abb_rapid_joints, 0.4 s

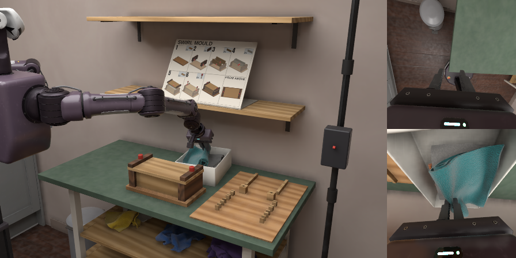R joints 90 48 -112 58 -36 1 98, 732 -420 986, 60 -1 -80, -11 99 -10, 8. L joints 121 66 -119 110 -80 17 -47, 445 301 1069, 1 -14 -99, 0 -99 14, 39. Torso joints 807. Base. Camera -702 -1145 1588, 84 46 -30, 48 -88 0
T_ROB_R: MoveAbsJ [90.1,47.7,-111.6,57.9,-35.8,1.2,97.6], vmax, fine, tool0;
T_ROB_R: g_MoveTo 8.0;
T_ROB_L: MoveAbsJ [120.6,66.2,-118.8,109.9,-79.6,16.5,-47.3], vmax, fine, tool0;
T_ROB_L: g_MoveTo 39.4;
Set_torso [806.9];
Set_base [0.0,0.0,0.0];

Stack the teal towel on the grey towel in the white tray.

T_ROB_R: MoveAbsJ [89.5,46.6,-111.6,55.2,-36.3,1.7,97.6], vmax, fine, tool0;
T_ROB_R: g_MoveTo 4.6;
